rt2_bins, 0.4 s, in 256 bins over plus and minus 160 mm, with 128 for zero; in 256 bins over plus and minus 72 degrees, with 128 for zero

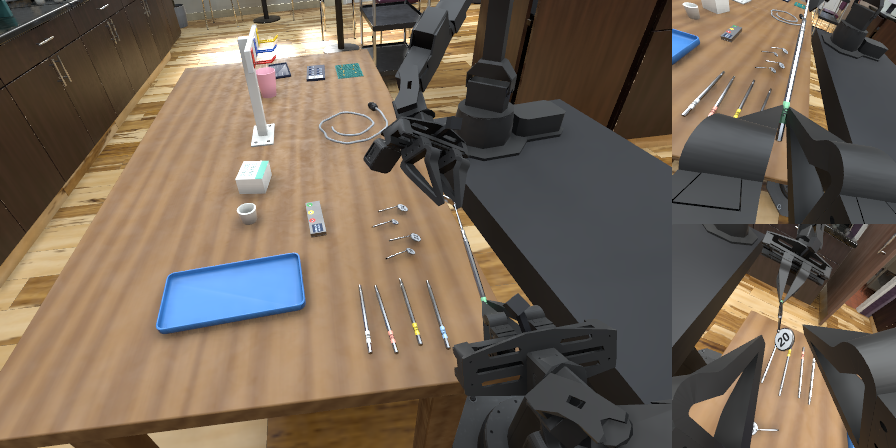R 333 -75 988, 3 87 -49, 80 27 54, 37. L 331 67 924, -5 -90 -44, -100 5 2, 5. Camera 537 320 1315, -10 -76 -64, -98 19 -7

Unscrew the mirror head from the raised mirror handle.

0 125 128 128 112 202 78 110 128 128 128 128 128 128 254
